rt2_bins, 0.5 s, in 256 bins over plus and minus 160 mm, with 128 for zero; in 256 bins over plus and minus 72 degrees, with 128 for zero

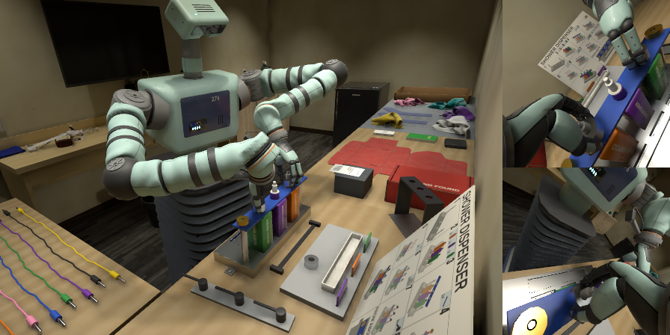R 446 -85 159, 0 0 -100, -70 72 0, 31, tips 12 16 105, 20 60 105, 6 59 106. L 404 67 160, 0 0 -100, -100 -1 0, 31, tips 13 -16 105, 20 -59 106, 5 -60 106. Base. Camera 943 -502 544, -72 57 -40, 64 76 -6

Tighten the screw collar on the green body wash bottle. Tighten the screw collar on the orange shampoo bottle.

0 128 128 128 128 128 31 215 130 143 122 128 119 125 127 120 125 127 128 128 128 129 32 213 129 115 123 127 135 126 128 135 125 128 128 128
